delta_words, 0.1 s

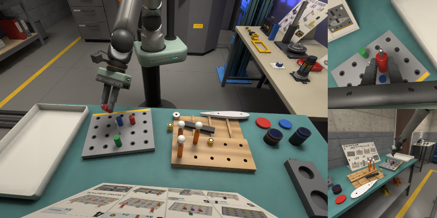R -203 386 413, -28 77 -58, -90 1 44, 20. Base. Camera 538, -1 70 71, 100 1 0

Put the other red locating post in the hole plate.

R left 16 down 11 away 11 tipnear 13 ccw 10 tipleft 5 close 20 B500500500
